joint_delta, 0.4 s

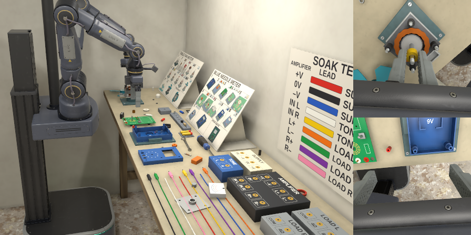R joints 6 -2 -2 121 -23 60 4, 321 -299 169, 0 0 -100, 0 -100 0, 110. L joints 0 13 3 115 -21 52 -37, 394 219 142, 5 -8 -100, -79 -61 1, 17. Torso joints 477. Base. Camera 34 -1836 646, 28 90 -34, 96 -29 3

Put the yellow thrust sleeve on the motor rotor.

L473551492492446510565483 B500500500
